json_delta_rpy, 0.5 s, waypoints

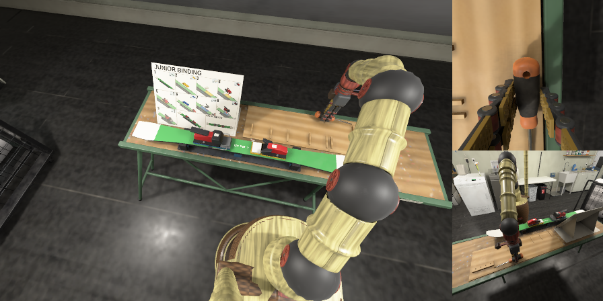R 735 -225 49, -1 0 -100, 100 -7 -1, 32. Base. Camera 44 197 868, 45 6 -89, 14 -99 0

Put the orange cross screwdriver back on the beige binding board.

{"arm": {"position": {"x": 0.5, "y": 0.5, "z": -13.6}, "rotation": {"roll": 0.2, "pitch": -0.3, "yaw": -0.1}, "grip": 0.21}, "base": {"forward": -0.1, "left": 0.2, "turn_left": 0.0}}
